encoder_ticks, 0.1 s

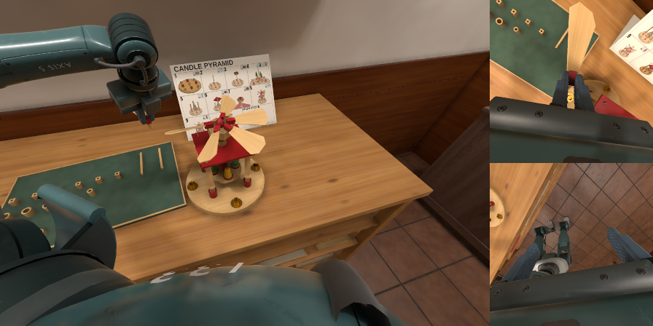R joints -16 142 43 83 -40 107 -152, 387 -285 535, 0 0 -100, 0 -100 0, 110. L joints 128 75 -120 121 -106 101 107, 402 425 277, 18 44 -88, 92 -40 -1, 11. Torso joints 444. Base. Head 23 46. Camera 104 32 553, 64 27 -72, 39 -92 0
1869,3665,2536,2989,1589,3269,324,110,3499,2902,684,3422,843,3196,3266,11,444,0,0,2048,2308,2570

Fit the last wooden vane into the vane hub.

1869,3665,2536,2989,1589,3269,324,110,3491,2745,684,3359,920,3182,3383,6,444,0,0,2048,2306,2569
